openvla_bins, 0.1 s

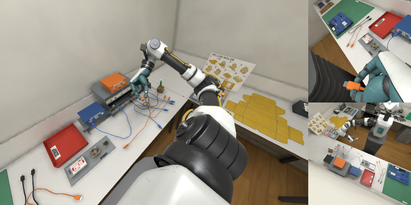R -59 -27 484, 26 96 -13, -94 29 20, 7, tips 15 28 124, 17 55 125, 6 45 63, -10 43 56, -22 42 50. Base. Head -50 48. Camera 748, 0 -67 -75

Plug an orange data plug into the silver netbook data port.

124 134 137 133 139 133 0 128 130 128 128 125 127 128 128 128 128 128 128 128 128 128 128 128 128 128 128
